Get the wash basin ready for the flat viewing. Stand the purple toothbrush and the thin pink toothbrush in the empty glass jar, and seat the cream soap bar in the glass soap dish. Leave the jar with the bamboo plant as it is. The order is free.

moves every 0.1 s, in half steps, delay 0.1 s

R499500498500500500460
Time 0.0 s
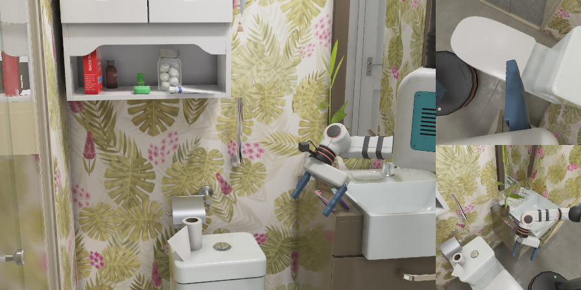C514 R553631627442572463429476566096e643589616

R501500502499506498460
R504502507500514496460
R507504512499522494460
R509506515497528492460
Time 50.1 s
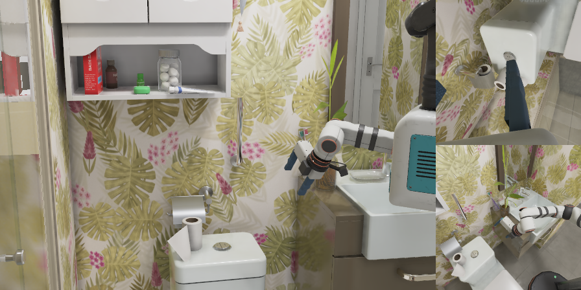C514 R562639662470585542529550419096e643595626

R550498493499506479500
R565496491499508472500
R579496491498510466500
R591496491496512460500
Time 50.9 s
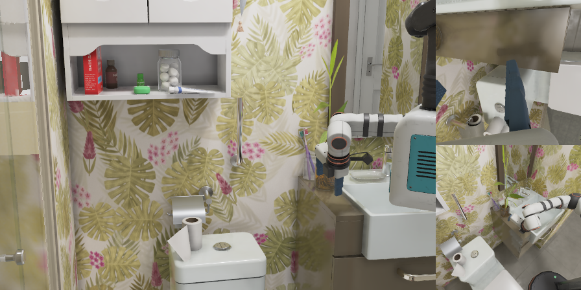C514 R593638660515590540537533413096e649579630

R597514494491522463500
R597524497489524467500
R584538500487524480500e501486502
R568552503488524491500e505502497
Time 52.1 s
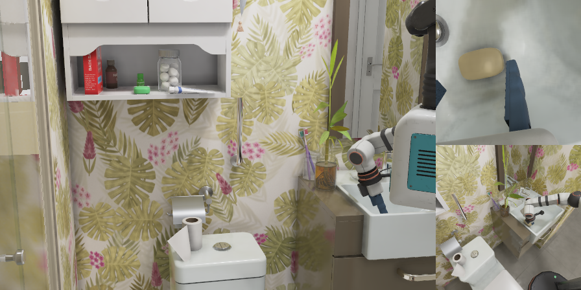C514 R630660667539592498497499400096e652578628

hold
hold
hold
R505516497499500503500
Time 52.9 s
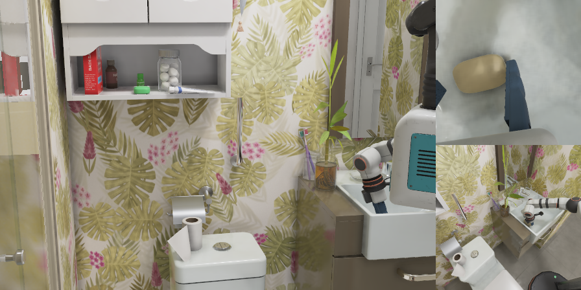C514 R633668668535594494494496400096e652587626

R503516501500500500481
R502508503
R501502509
hold
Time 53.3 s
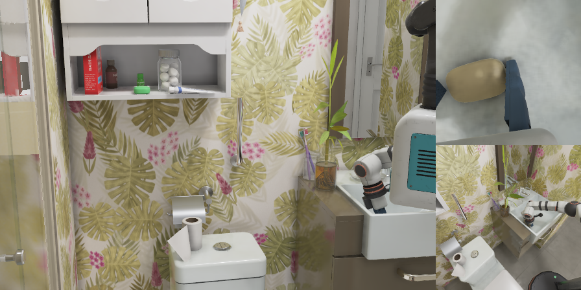C514 R634672669535594494494496400096e651592625

hold
hold
R500486500500498500500
R501472502499494498496
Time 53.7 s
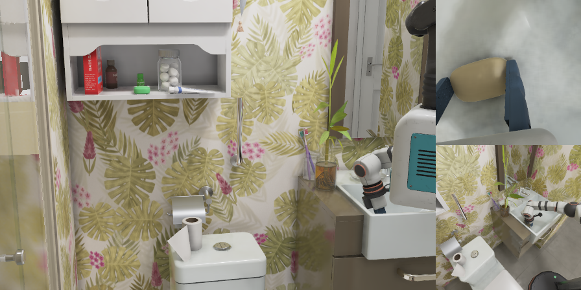C514 R634672670535594494494496400080e650592625

R503464508496486500500
R505460516490476504500
R508452524487464506500
R509442530485454507500
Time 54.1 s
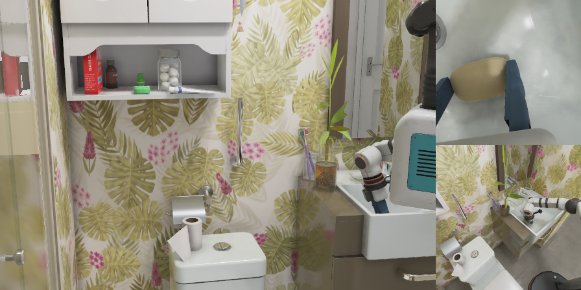C514 R635666672534594494505491401080e651586626

R508436535485446509500
R508434540483442511500
R508434544486440511500
R506436548490442511500
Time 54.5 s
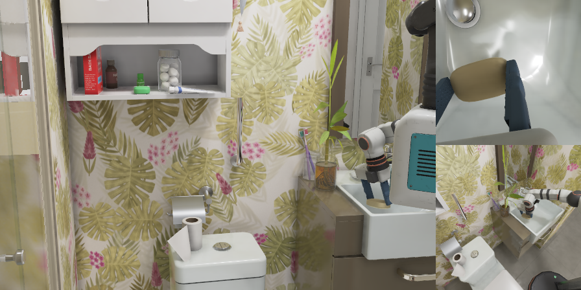C514 R636652680530595495545481413080e651576630

R507440552497446511500
R507446557505450511500
R508452563512452512500e496496505
R510460569518456510500e499510498
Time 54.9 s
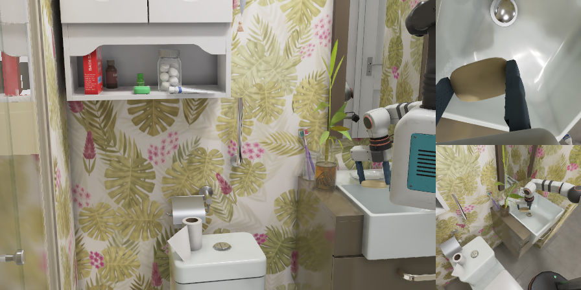C514 R638639693522597503578484440080e649569631

R507472573524458509500e499516498
R505480572529458505500e497516499
R503490562528462504500e494518499
R499500548523470502500
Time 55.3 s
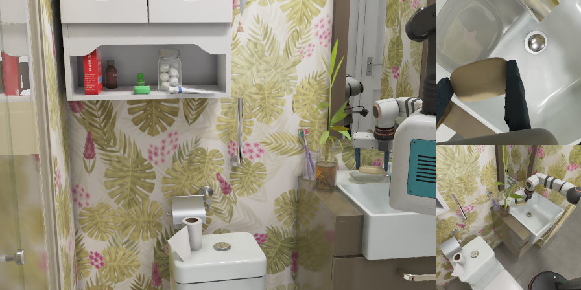C514 R640633710511596525594498467080e649572631

R498506532519478500500
R497504518513486499500
R500500507
hold
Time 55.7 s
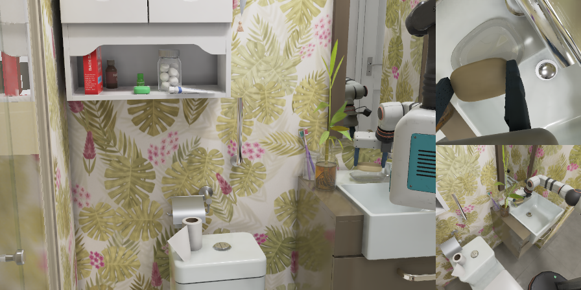C514 R640633718504592539599502484080e648575631

hold
hold
hold
R500500504506492501500
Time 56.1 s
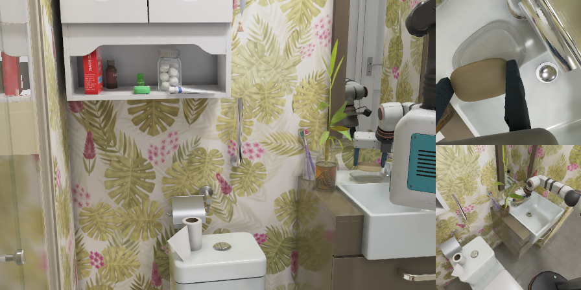C514 R640633719504592540599502485080e647575631

R501506513513484502500
R503514520517480501500
R504518521519476500500
R502522515515482498500
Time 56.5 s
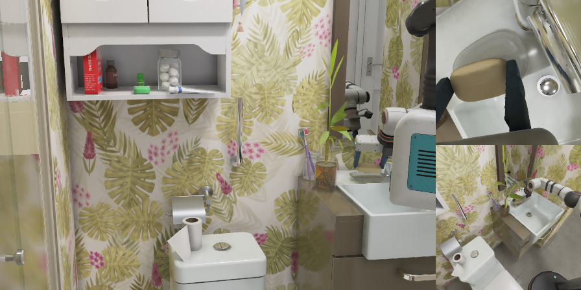C514 R640636723498587548600504498080e648577631

R502526503508492497500
R499520498504498500500
R500512496503500501510
R501504494500500500500
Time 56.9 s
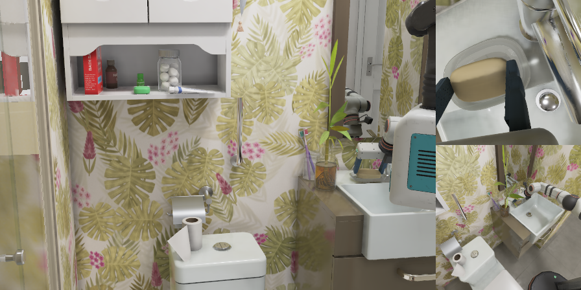C514 R641641725496584553600503504080e646582630

hold
R501498494
R501498494
hold
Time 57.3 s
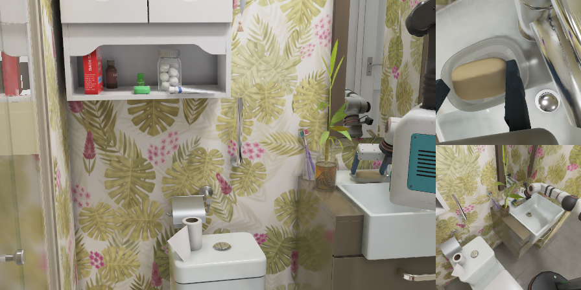C514 R642642725495585553600503504090e645582631

hold
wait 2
R500484493
R499470494
R494462490497500499500
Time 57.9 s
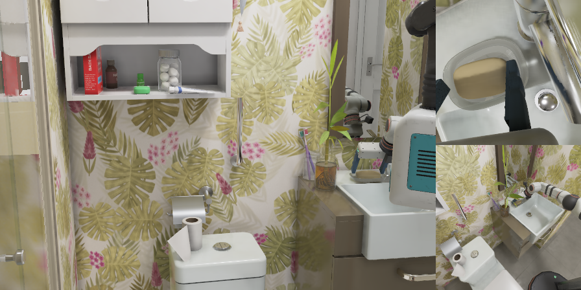C514 R642640725496585553600503504090e646581630

R485458488494500499500
R478446483490502499500
R473434479487502498500
R473428475486502500500
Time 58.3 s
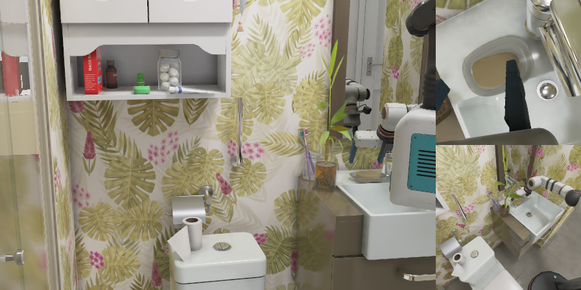C514 R638629723497587548600502503090e648575631

R476430473486504500500
R484446477490504499500
R489464483493502500500
R495482489
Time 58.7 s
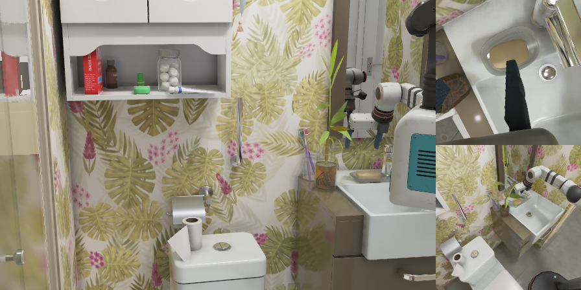C514 R634616719498591541600502501090e648569632

hold
hold
R499500494
hold
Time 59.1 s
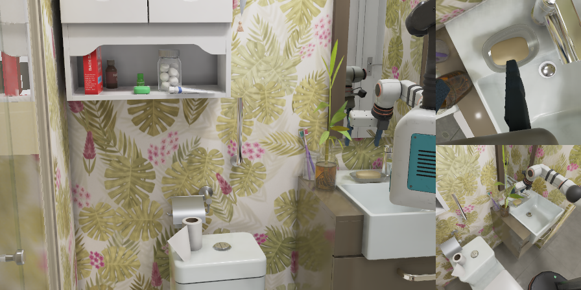C514 R633615719498592540600502501090e647569632

hold
hold
hold
hold
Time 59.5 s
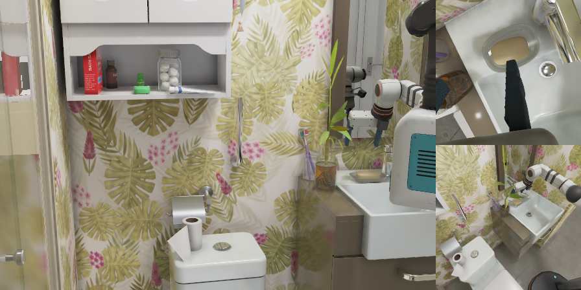C514 R633615719498592540600502501090e647569632

done
